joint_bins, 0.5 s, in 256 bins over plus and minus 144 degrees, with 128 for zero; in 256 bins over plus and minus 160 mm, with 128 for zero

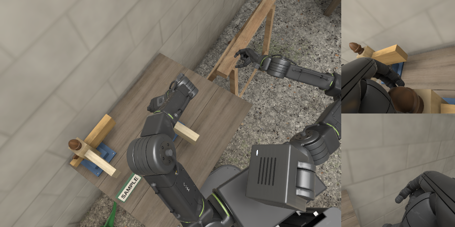R joints 31 79 -28 128 46 -54 95, 522 -291 236, 42 49 -77, 85 -51 14, 23, tips 12 15 104, 13 64 105, 6 37 62, -8 33 55, -18 33 50. L joints 142 9 -137 104 109 -78 130, 497 117 270, 0 0 -100, -47 -88 0, 39, tips 12 -12 104, 20 -63 106, 6 -64 105, -8 -34 55, -18 -33 49. Torso joints 676. Base. Camera 142 232 1147, 33 -15 -93, -53 -85 -6

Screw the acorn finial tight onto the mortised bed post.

128 128 128 128 128 128 128 73 128 128 128 128 128 128 128 128 128 128 128 128 128 128 128 129 129 128 130 125 130 125 66 128 124 128 128 132 127 128 131 128 128 128 128 128 128 128 128 128 128 128
